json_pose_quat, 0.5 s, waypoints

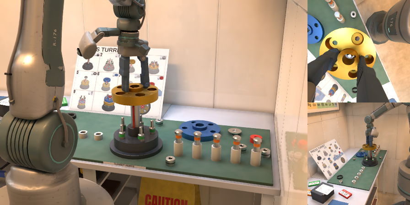R 454 80 226, -6 4 -100, -87 48 7, 53. Base. Camera -405 -563 556, 80 50 -34, 53 -85 -1
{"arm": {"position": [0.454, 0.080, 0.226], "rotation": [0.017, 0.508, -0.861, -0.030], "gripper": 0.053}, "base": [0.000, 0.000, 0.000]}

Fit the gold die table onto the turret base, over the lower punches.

{"arm": {"position": [0.454, 0.081, 0.218], "rotation": [0.013, 0.508, -0.861, -0.028], "gripper": 0.043}}
